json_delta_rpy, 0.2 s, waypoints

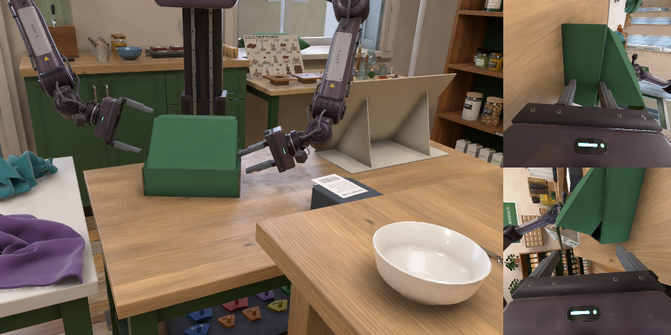R 304 -130 122, 3 95 -32, 11 -32 -94, 110. L 369 161 63, 0 -92 -39, -1 -39 92, 42. Base. Camera 1432 162 484, -92 1 -38, 0 100 3

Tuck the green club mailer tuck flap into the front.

{"right": {"position": {"x": -0.8, "y": 4.1, "z": 4.1}, "rotation": {"roll": -0.3, "pitch": -0.1, "yaw": 0.0}}, "left": {"position": {"x": -0.4, "y": 1.3, "z": -7.4}, "rotation": {"roll": 1.8, "pitch": 0.3, "yaw": 0.4}, "grip": 0.36}}
